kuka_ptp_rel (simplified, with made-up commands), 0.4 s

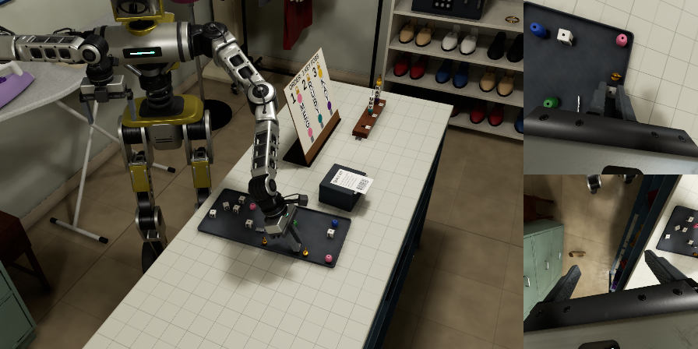R joints 118 29 -95 110 -64 90 -100, 357 -69 332, 0 0 -100, 0 100 0, 110. L joints 73 31 -99 40 -116 63 87, 611 428 36, 19 43 -88, 91 -41 0, 17. Torso joints 472. Base. Camera 1580 311 1113, -77 2 -64, 6 100 -4

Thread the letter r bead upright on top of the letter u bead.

R: PTP_REL {A1 -0.03, A2 -0.01, A3 -0.01, A4 -0.07, A5 -0.01, A6 0.01, A7 -0.06}
L: PTP_REL {A1 5.32, A2 14.35, A3 -0.12, A4 21.76, A5 -1.46, A6 9.87, A7 11.10}
L: GRIP(11.2)
